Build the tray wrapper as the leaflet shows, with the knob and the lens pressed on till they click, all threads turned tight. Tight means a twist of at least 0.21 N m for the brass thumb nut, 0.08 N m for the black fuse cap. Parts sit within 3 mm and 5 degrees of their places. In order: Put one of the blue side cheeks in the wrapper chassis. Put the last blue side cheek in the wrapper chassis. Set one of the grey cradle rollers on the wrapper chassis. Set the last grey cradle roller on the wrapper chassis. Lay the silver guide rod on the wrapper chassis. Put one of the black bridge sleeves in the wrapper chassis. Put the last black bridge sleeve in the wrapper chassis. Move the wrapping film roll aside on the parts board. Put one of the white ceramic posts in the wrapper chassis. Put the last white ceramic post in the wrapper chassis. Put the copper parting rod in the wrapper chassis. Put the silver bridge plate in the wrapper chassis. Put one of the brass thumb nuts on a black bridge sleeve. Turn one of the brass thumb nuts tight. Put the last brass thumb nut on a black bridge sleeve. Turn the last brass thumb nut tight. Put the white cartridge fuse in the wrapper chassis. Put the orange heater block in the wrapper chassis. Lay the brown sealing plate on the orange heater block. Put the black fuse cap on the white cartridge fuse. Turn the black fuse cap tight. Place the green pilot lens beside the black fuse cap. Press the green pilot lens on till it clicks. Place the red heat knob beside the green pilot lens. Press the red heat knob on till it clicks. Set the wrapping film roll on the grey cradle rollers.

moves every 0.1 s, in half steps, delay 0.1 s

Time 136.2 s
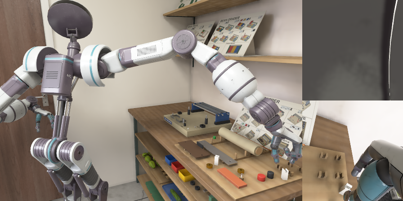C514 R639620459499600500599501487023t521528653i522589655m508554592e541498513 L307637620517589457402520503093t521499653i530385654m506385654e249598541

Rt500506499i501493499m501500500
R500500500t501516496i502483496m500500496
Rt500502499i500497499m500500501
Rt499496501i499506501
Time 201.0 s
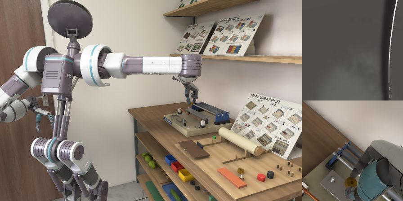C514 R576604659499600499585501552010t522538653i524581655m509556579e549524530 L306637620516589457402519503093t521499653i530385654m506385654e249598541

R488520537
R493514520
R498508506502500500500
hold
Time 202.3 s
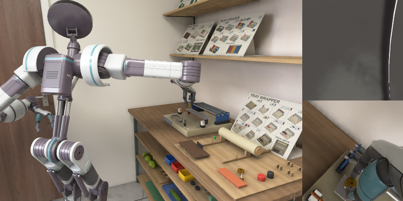C514 R573611666500600500585501552010t523537653i523580655m509556579e550532539 L306637620516589457402519503093t521499653i530385654m506385654e249598541

R500510500
R500510500
R500510500t500509498
R500508500
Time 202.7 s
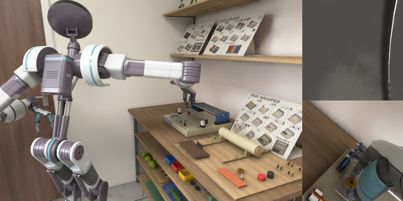C514 R573613666499600500585501552010t523537653i523580655m509556579e550533539 L306637620516589457402519503093t521499653i530385654m506385654e249598541

R498508500
R498510500
R500510500
R500500500
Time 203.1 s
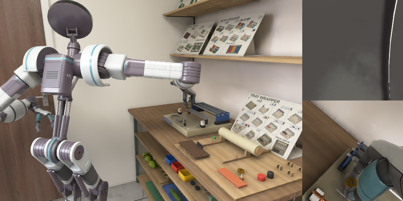C514 R573615666500600500585500552011t523537653i523580654m509556579e550533539 L306637620517589457402520503093t521499653i530385654m506385654e249598541

hold
hold
hold
hold
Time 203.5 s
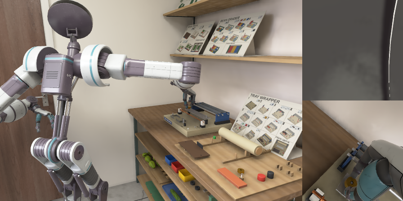C514 R573614666500600500585501552011t523537653i523580654m509556579e550533539 L306637620516589457402519503093t521499653i530385654m506385654e249598541

hold
Rt499508498i501491498
Rt500503499i501496499
Rt500499500i500501500
hold
Rt500499500i500501500
R500500498t500499500
Rt500497500i500502500
Rt500494500i499505500m500499503
Ri499506500m500499507
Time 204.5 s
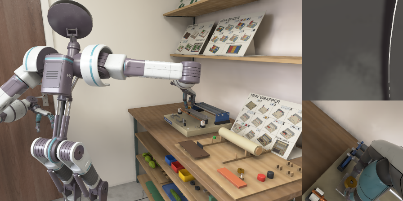C514 R573615666500600500585501552014t522535653i523583655m509556579e550533539 L306637620516589457402519503093t521499653i530385654m506385654e249598541

Rt499496500i499503500m500500507
Rm500500508
R494500498m500500507
R486500495m500499505
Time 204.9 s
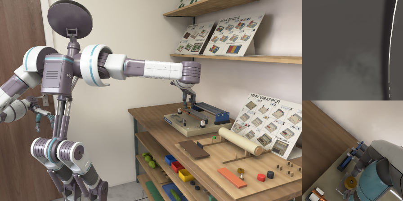C514 R573615666499600500585501552022t522529653i522588655m509555587e550533539 L306637620516589457402520503093t521499653i530385654m506385654e249598541

R489500483m500500503
R498500468
R492500462
R478500465i501495499
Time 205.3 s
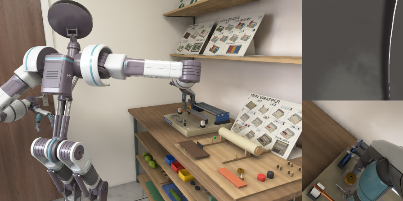C514 R572614663500600500585500552024t522529653i522591655m509554592e550531536 L306637621517589457402519503093t521499653i530385654m506385654e249598541

R465500478i501494499
R456500496i501493499
R459500518i501493499
R468502534i501495500
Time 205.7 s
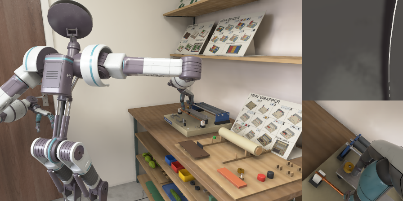C514 R566614657500600500586500551022t521529653i522588654m509555592e549527532 L307637620516589457402519503093t521499653i530385654m506385654e249598541

R488504541
R508504540i500502501
R524500531i499504500
R535500518i499504500
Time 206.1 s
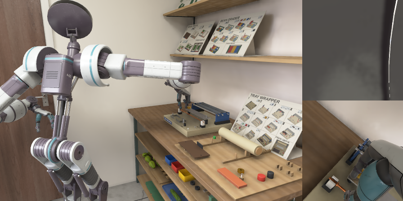C514 R562615664500600500585501552020t521529653i523583654m509555592e550533539 L306637620517589457402520503093t521499653i530385654m506385654e249598541

R538498500500500498500i499506500
R537500482i499506501
R530500466i498505501
R516500457
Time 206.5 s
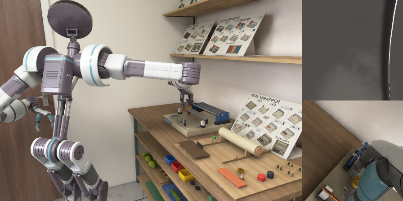C514 R570615667500600499585501552023t522529653i523589655m509555592e550534540 L306637621517589457402520503093t521499653i530385654m506385654e249598541

R494500458
R478500465i500496500
R465500482
R458500498i500495499
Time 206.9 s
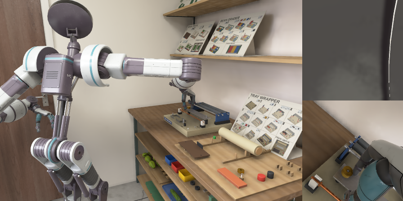C514 R570615658500600500585500552024t521529653i522592655m509555592e549528533 L307637620516589457402519503093t521499653i530385654m506385654e249598541

R461502516i501494499
R468502536
R488504545i500499500
R508504544i499502500
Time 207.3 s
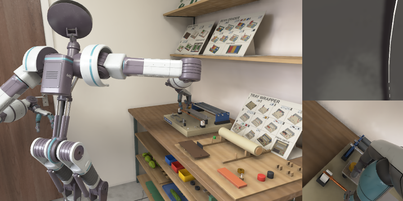C514 R562614660500600500586500551020t521529653i523584654m509555592e549530535 L306637620516589457402519503093t521499653i530385654m506385654e249598541

R524502531
R535500516i499505500
R538500498
R539498484i499506501
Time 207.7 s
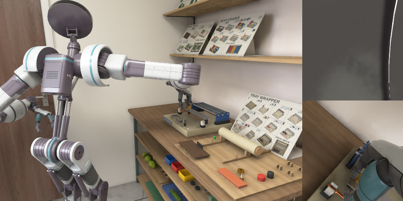C514 R566615668500600499585501552020t521529653i523583654m509555592e550535541 L306637620516589457402519503093t521499653i530385654m506385654e249598541

R530500468i498505501
R514500457i498501501
R494500458
R478500465i500496500
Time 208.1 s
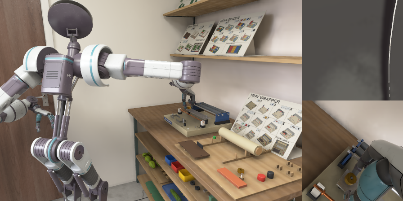C514 R572615663500600499585500552024t521529653i522592655m509555592e550531536 L307637620516589457402519503093t521499653i530385654m506385654e249598541

R465500480i500496499
R458500498i500494499
R461500518i500493499
R468500534
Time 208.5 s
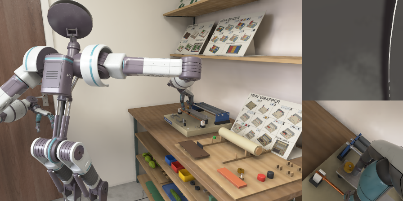C514 R566615657500600499586500551023t521529653i522589655m509555592e549527533 L307637620516589457402519503093t521499653i530385654m506385654e249598541

R486502543
R508504544
R524502533i499502500
R535502518i499504500
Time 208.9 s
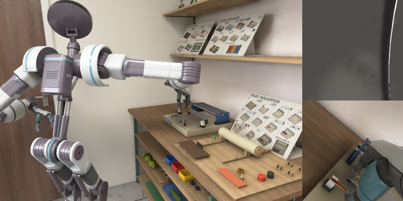C514 R562615665500600499585500552020t521529653i523583654m509555592e550534539 L306637620517589457402520503093t521499653i530385654m506385654e249598541

R538500498i499505500
R539498484
R535500484i498506500
R524500493i498501500
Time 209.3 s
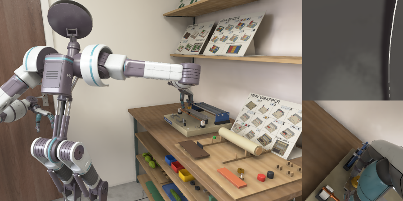C514 R570615667500600499585501552022t521529653i523588655m509555592e550535540 L306637621517589457402520503093t521499653i530385654m506385654e249598541

R512500503i499500500
R504500504i500498500
hold
hold
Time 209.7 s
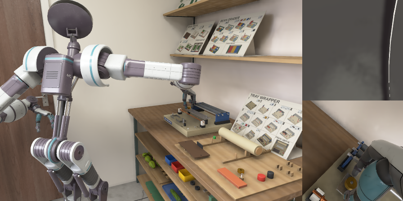C514 R573615666500600499585500552023t521529653i522589655m509555592e550535539 L307637620516589457402519503093t521499653i530385654m506385654e249598541

R492500494
R487500489
R491500477
R496500468
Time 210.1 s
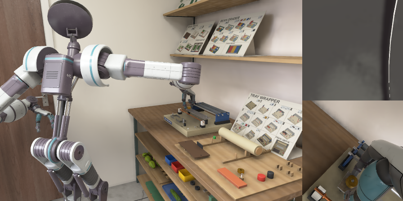C514 R572615665500600499585500552023t521529653i522589655m509555592e550534539 L306637620516589457402519503093t521499653i530385654m506385654e249598541

R488500463i501496500
R476498469i501494500
R463498482i501492499
R456500500
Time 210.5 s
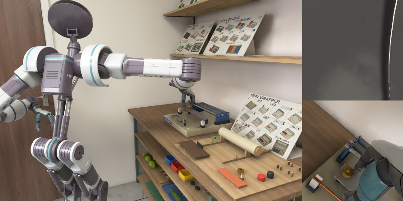C514 R570615658500600500586500552024t521529653i522592655m509555592e549528533 L307637620516589457402519503093t521499653i530385654m506385654e249598541

R461500522i501492499
R472502539
R492502544e504530534
R512502539i500503500
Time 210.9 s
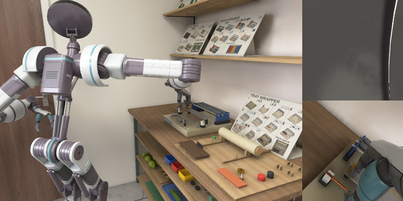C514 R562615661500600500586500552020t521529653i523583654m509555592e549531536 L306637620517589457402520503093t521499653i530385654m506385654e249598541

R527498527
R535500512i499505501
R538500496i499506501
R537500480i498506501
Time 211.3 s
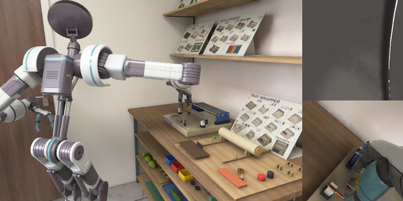C514 R566615668500600499585501552020t521529653i523584654m509555592e550535541 L306637620517589457402520503093t521499653i530385654m506385654e249598541

R528502465
R510502456
R490500459i499497500
R476498469i500496500
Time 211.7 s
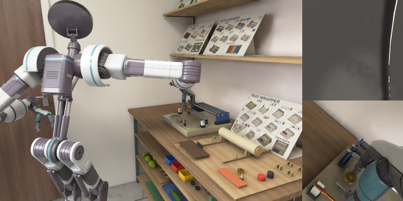C514 R572615662500600499585500552024t521529653i522592655m509555592e550531536 L307637620516589457402519503093t521499653i530385654m506385654e249598541

R463500484i500495499
R458502502i500494499
R461500522i501493499
R468502538i500495499
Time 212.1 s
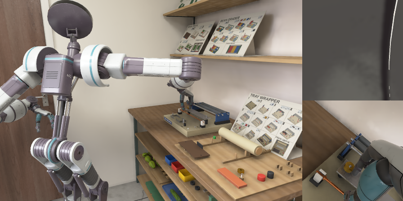C514 R566615657501600499586500551023t521529653i522590655m509555592e549528533 L307637620516589457402519503093t521499653i530385654m506385654e249598541

R490504546
R512504543i499501500
R526500529i499502501
R535500514i499503501
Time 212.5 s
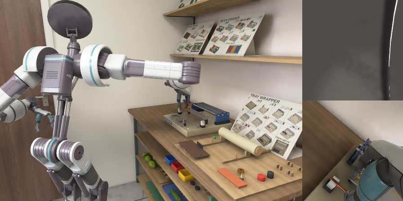C514 R563615666500600499585500552020t521529653i523584654m509555592e550534539 L306637621517589457402520503093t521499653i530385654m506385654e249598541

R538498494
R537500480i499505500
R528500465i499504500
R510500456
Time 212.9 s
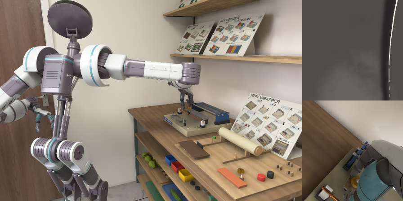C514 R570615667500600499585500553023t521529653i523589655m509555592e550534540 L306637621517589457402520503093t521499653i530385654m506385654e249598541

R490500457i500497500
R476500467
R463500484i500494499
R456502502
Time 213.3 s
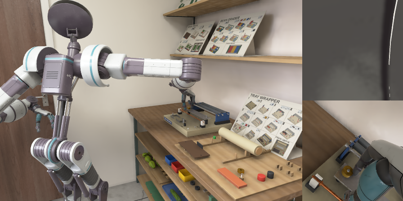C514 R570615658500600500586500552024t521529653i522592655m509555592e549528533 L307637620516589457402519503093t521499653i530385654m506385654e249598541

R459502520i501492499
R468502538
R492504546
R512502541i500501500
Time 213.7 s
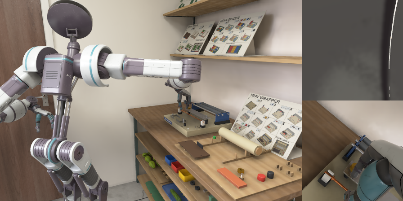C514 R562615661500600500586500552020t521529653i523584654m509555592e549531536 L306637620517589457402520503093t521499653i530385654m506385654e249598541

R527500527i499504501
R535500514i499504501
R538500494i499505501
R535500484i499505500
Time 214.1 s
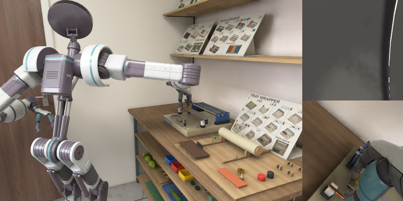C514 R566615668500600499585501552020t521529653i523584654m509555592e550536541 L306637620516589457402519503093t521499653i530385654m506385654e249598541

R531502486i499504500
R522502497i499500500
R512500503
Ri500498500
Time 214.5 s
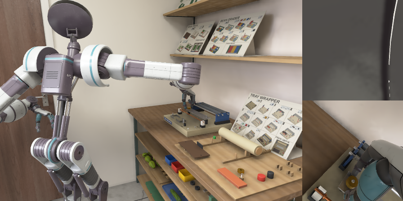C514 R573616666500600499585501552023t521529653i522589655m509555592e550535539 L307637620516589457402519503093t521499653i530385654m506385654e249598541

hold
hold
R492498494
R487498487
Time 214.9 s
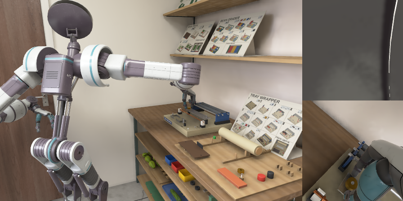C514 R573615667500600499585500552022t521529653i522588655m509555592e550535540 L306637620517589457402520503093t521499653i530385654m506385654e249598541

R493498478
R498500468
R488502463i500496499
R474502467
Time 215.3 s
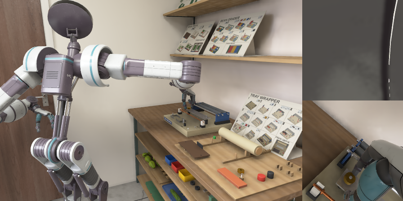C514 R572615662500600500585500552024t521529653i522591655m509555592e550531536 L306637620517589457402519503093t521499653i530385654m506385654e249598541

R463500482i501493499
R456500500i501492499
R461500522i501492499
R470502538
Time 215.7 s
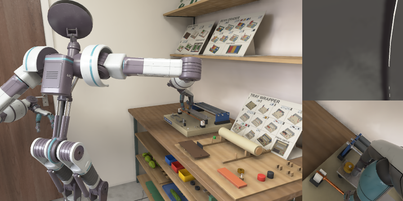C514 R566615657501600500586500551022t521529653i522587654m509555592e549528533 L307637620516589457402519503093t521499653i530385654m506385654e249598541

R492504542i500500501
R512502539i500503500e502526528
R527500527i500503500e503510524
R535500514i499505500e501504512
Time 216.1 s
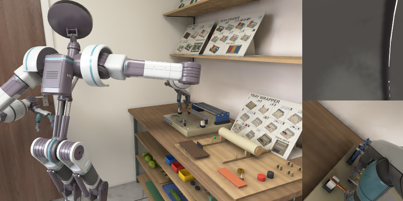C514 R563615666500600499585500552019t521529653i523582654m509555592e550534539 L306637621516589457402519503093t521499653i530385654m506385654e249598541

R538500496i499504501
R537500484i498505501
R533500486i498504501
R522502497500496500500
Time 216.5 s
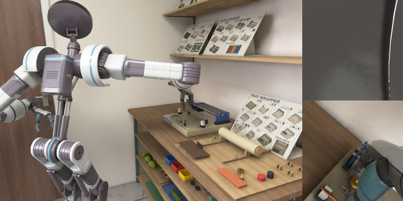C514 R570615667500600499585500552023t521529653i523589655m509555592e550534540 L306637621517589457402520503093t521499653i530385654m506385654e249598541

R510500503500466500500i500499500
R502500504500436500500i500498499
R500498500502428500500
R500500496502434502500
